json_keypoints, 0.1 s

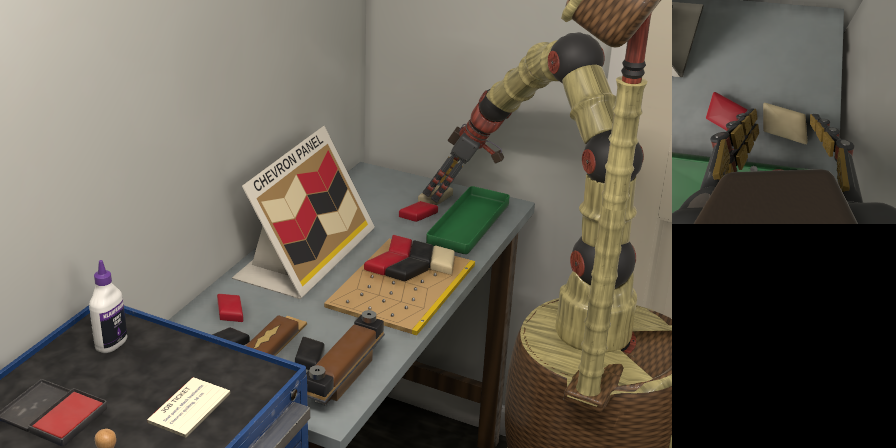R 574 -322 42, 48 10 -87, 22 -98 1, 85. Camera -486 1854 1268, 47 -74 -49, -85 -53 0
{"arm": {"points": [516.7, -334.1, 146.3, 562.8, -271.0, 41.2, 585.5, -373.3, 42.0]}}

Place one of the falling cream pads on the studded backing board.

{"arm": {"points": [518.8, -332.9, 136.3, 565.0, -270.0, 31.2, 587.7, -372.2, 32.1]}}
